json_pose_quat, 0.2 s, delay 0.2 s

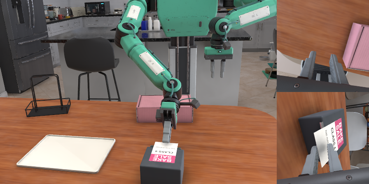R 886 -148 83, 81 -15 -57, 56 -10 82, 18. L 524 90 200, 0 0 -100, -5 -100 0, 28. Base. Camera 1685 -176 542, -94 -7 -33, -5 100 -5
{"right": {"position": [0.886, -0.148, 0.083], "rotation": [0.356, 0.680, 0.569, 0.294], "gripper": 0.018}, "left": {"position": [0.524, 0.090, 0.200], "rotation": [0.002, -1.000, 0.026, -0.002], "gripper": 0.028}, "base": [0.000, 0.000, 0.000]}

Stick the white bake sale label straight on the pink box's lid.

{"right": {"position": [0.885, -0.148, 0.092], "gripper": 0.012}}
